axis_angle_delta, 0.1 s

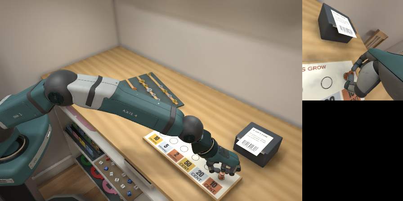R 800 -101 35, 0 0 -100, 99 -16 0, 5, tips 18 32 106, 18 60 108, 6 45 63. Camera 605 -563 694, -3 80 -60, 100 0 -6

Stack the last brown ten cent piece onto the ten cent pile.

position: -0.1 0.0 -0.6; rotation: 0.62 -0.33 0.71 0.2; gripper: 0.0; thumb: 0.0 0.6 -0.3; index: 0.1 -0.6 -0.3; middle: 0.0 0.0 0.0
